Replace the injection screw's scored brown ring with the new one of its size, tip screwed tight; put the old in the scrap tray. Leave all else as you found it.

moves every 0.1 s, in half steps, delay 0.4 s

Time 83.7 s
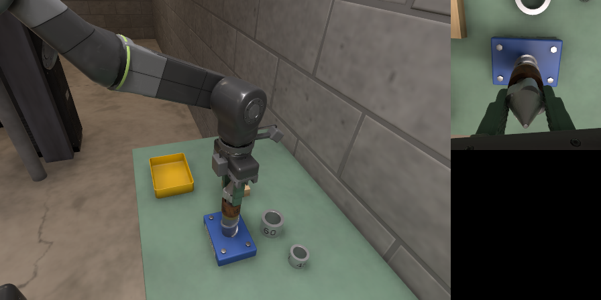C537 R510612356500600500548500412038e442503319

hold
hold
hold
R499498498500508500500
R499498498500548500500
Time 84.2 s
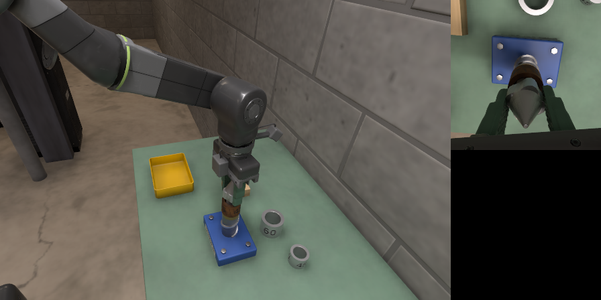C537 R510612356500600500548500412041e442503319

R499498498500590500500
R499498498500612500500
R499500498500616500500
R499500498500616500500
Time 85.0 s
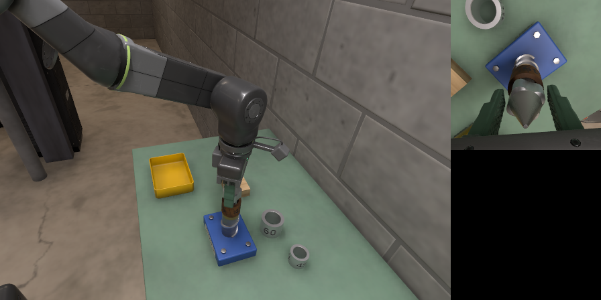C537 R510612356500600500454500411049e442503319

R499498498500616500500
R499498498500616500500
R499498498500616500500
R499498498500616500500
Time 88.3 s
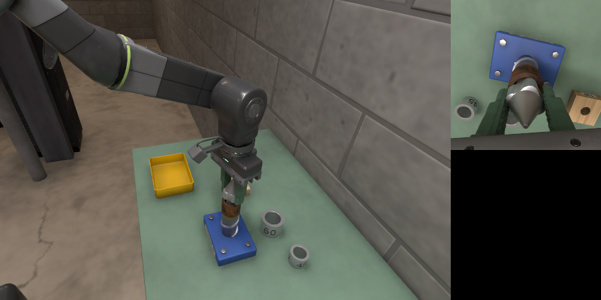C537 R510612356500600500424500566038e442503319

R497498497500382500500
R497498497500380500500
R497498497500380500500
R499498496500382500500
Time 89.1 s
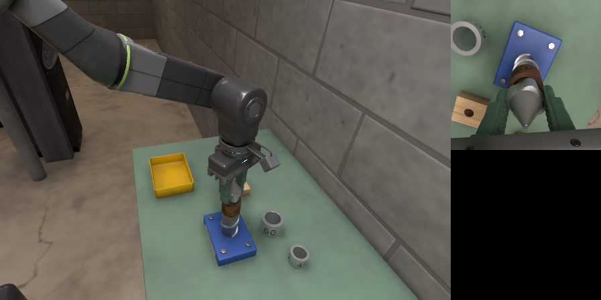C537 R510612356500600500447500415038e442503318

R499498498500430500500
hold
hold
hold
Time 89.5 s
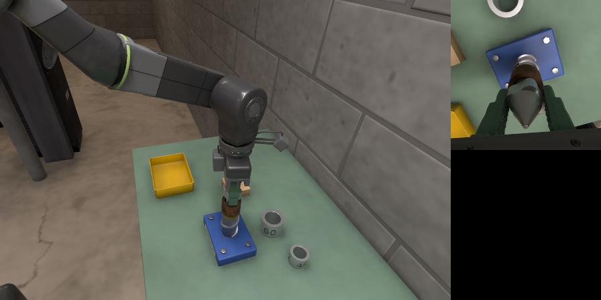C537 R510612356500600500529500404038e442503318

R499498498500500500511
hold
hold
hold
R499498498500526500500
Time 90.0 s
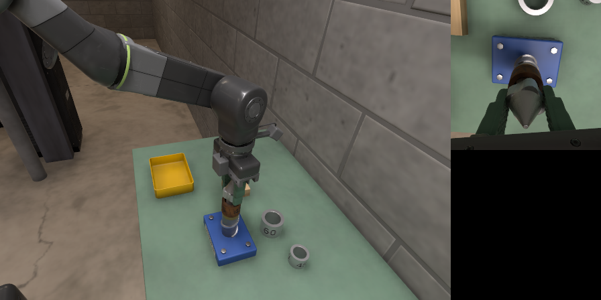C537 R510612356500600500548500412037e442503319

R499498498500570500500
R499498498500604500500
R499498498500616500500
R499498498499616498500
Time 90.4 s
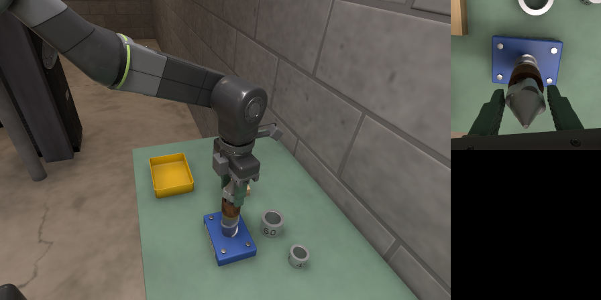C537 R510612356500600500546500411048e442503319

R499498498499616498500
R499500498500616500500
R497500497500616500500
R497498497500616500500
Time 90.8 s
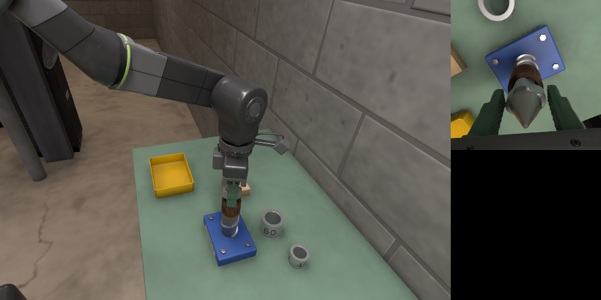C537 R510612356500600500474500404049e442503319

R499498498500616500500
R499498498500618500500
R499500498500618500500
R499498498500616500500
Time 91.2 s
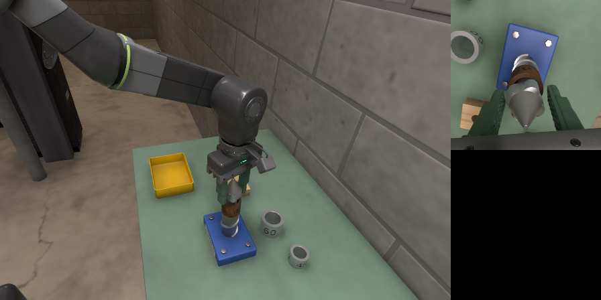C537 R510612356500600500410500456049e442503318

R499498498500616500500
R499498498500616500500
R499500498500616500500
R499498498500616500500
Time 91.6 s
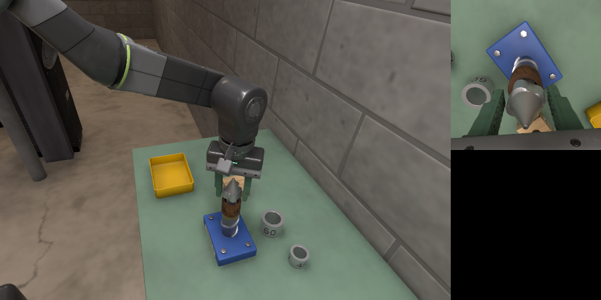C537 R510612356500600500408500540049e442503318

R499498498500616500500
R499498498500616500500
R499500498500618500500
R499500498499618498500
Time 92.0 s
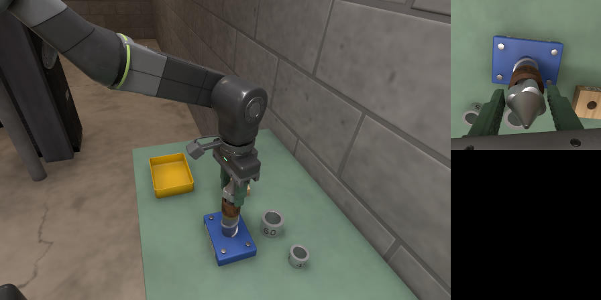C537 R510612356500600500470500595049e442503318

R499498498499616498500
R497498500502590499460
R499498498502546499460
R499498498500512500460
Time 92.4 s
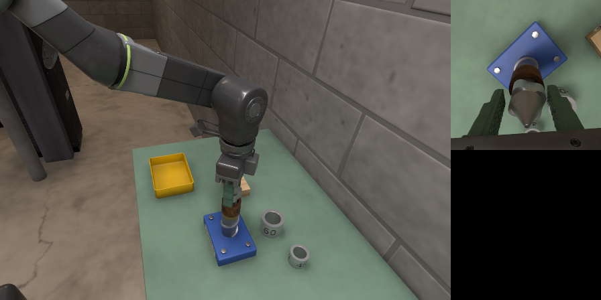C537 R510612356499600500553500585049e442503319

hold
R499498498500500500460
hold
R497498497500474500500
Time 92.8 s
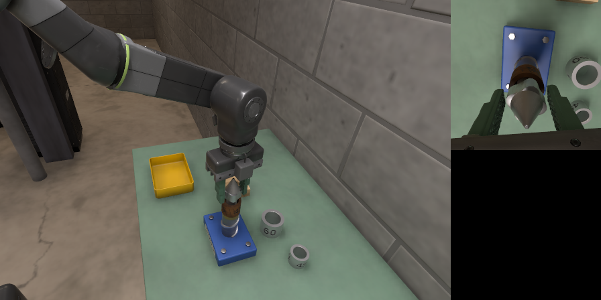C537 R510612356500600500588500548048e442503318

R497498497500430500500
R497498497500400500500
R497498497500388500500
R496498498500386500500
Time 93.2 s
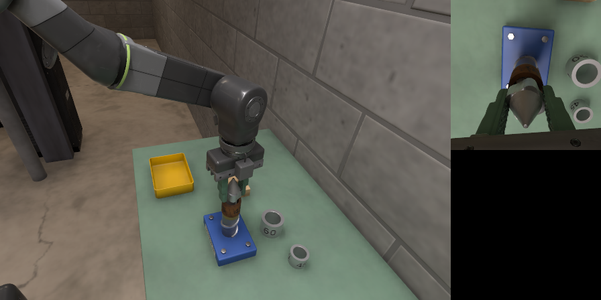C537 R510612356500600500587500549038e442503318

R496498498500386500500
R497498497500386500500
R497498497500386500500
R497498497500386500500
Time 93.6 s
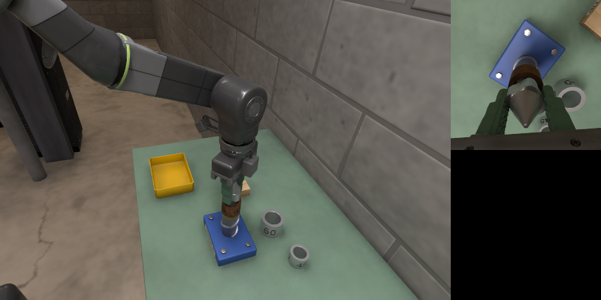C537 R510612356500600500534500594038e441503318

R497498497500386500500
R497498497500386500500
R497498497500386500500
R497498497500386500500
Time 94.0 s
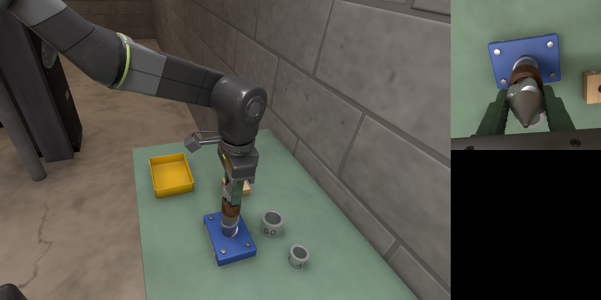C537 R510612356500600500445500583038e441503318

R497498497500386500500
R497498497500384500500
R497498497500384500500
R497498497500386500500
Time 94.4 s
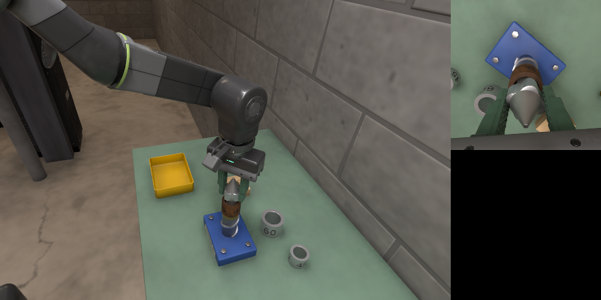C537 R510611356500600500403500526038e441503318

R497496497500386500500
R497494497500386500500
R497494497500386500500
R497492497500386500500
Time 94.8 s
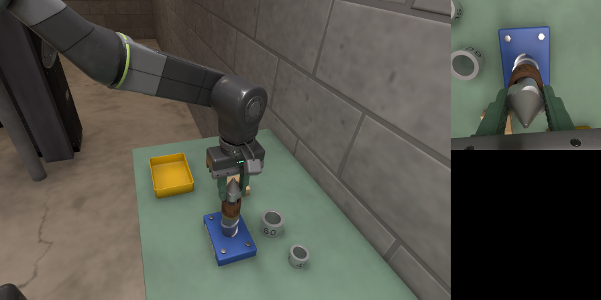C537 R510611356500600500416500446038e441503318

R497490497500386500500
R497488497500412500500
R499492498500456500500
hold
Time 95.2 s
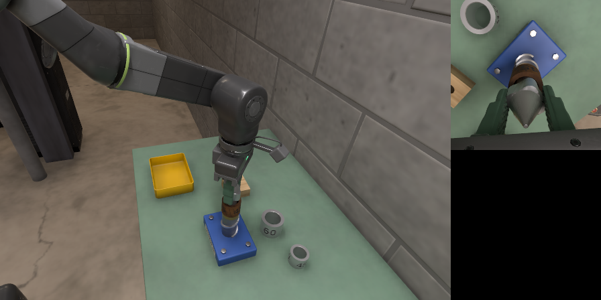C537 R510611356500600500493500400038e441503318

hold
hold
R499478498
R499460498
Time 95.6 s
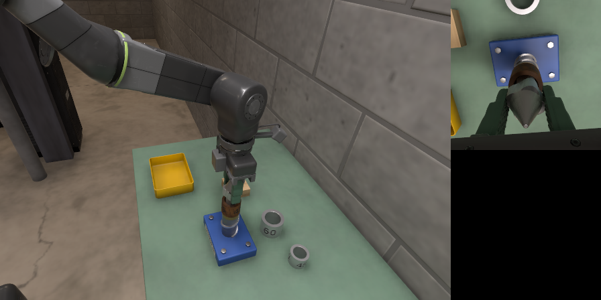C537 R510610356500600500533500405038e441503318

R499436498
R500422503
R503432521
R504458544
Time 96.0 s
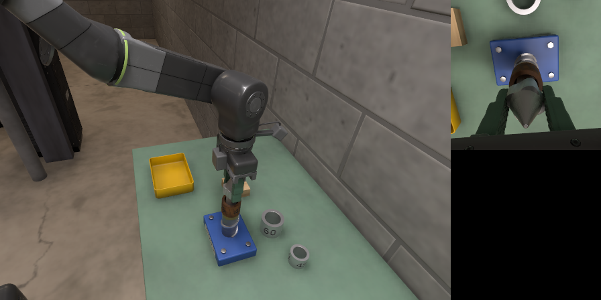C537 R510607356499600500532500405037e440502317

R508496570
R509522587
R512542593
R510550591
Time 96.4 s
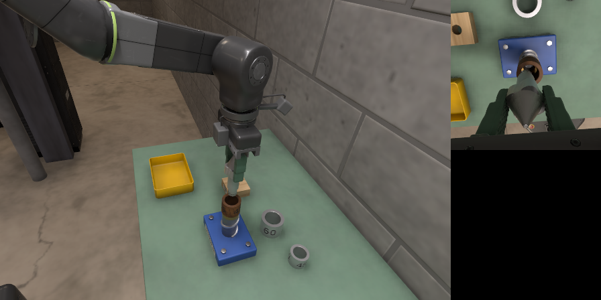C537 R511595361500600500532500405037e438500317

R509556587
R508558583
R509562577
R508564567
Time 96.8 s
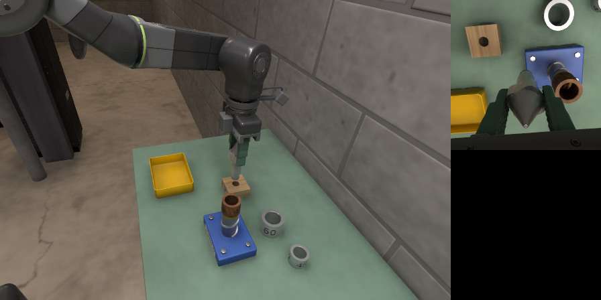C537 R514603380499600499532500405037e443510330

R504556544
R503542521
R501518504
R499502498
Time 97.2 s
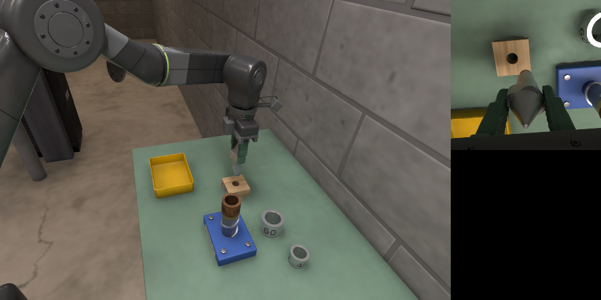C537 R516617397499600499532500405037e448524342

hold
hold
hold
hold
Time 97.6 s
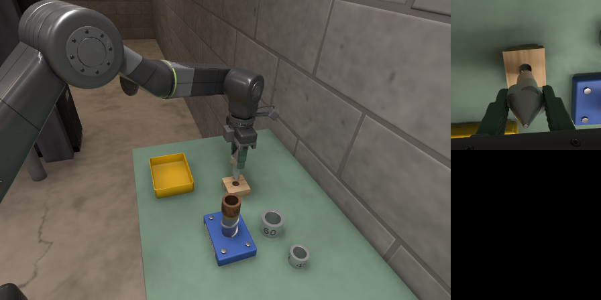C537 R516623400500600500532500405037e450528345

hold
R500494497
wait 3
R500512497
R502530499
R502538499
R499532498
R497526497
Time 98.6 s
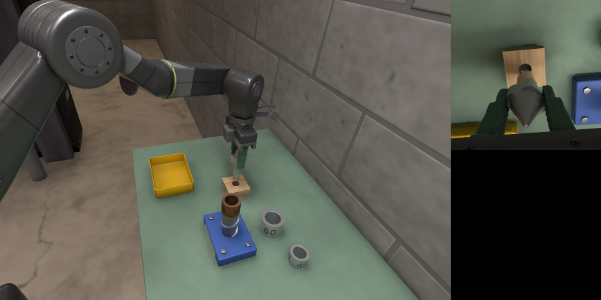C537 R516624400500600500532500405037e450529346

R497524497
R500514497
hold
hold
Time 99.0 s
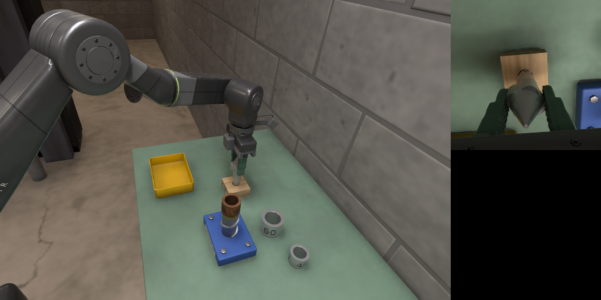C537 R516631400500600500532500405037e452533347

R500500497502500499520
hold
hold
hold
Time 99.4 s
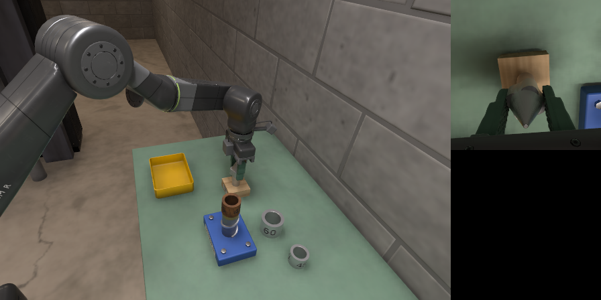C537 R516634400499600500532500405038e452534348

hold
hold
hold
hold
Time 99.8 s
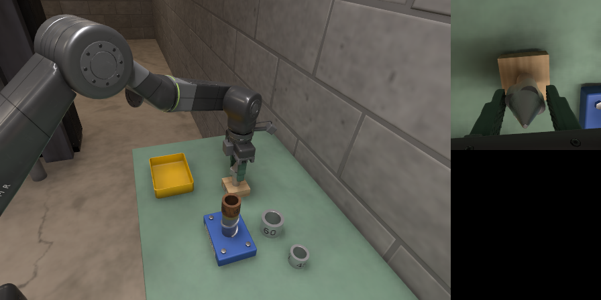C537 R516635400500600500532500405057e452534348

R499478498
R499454498500500500505
R499422496
R497406487
R494406460
R489422430
